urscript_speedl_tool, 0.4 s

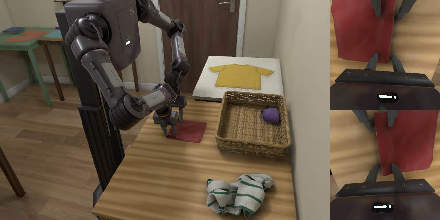R -36 797 1029, 15 98 14, 94 -9 -33, 41. L -1 796 1136, 3 98 -20, -95 9 29, 41. Base. Camera 820, -4 54 84, 100 8 0

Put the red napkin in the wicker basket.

speedl(in_tool([-0.005, 0.002, 0.027, 0.00, 0.00, 0.00]), a=5) # right
rq_move(179) # right
speedl(in_tool([-0.004, -0.001, 0.026, 0.00, 0.00, 0.00]), a=5) # left
rq_move(179) # left
set_base([0.000, 0.000, 0.000])
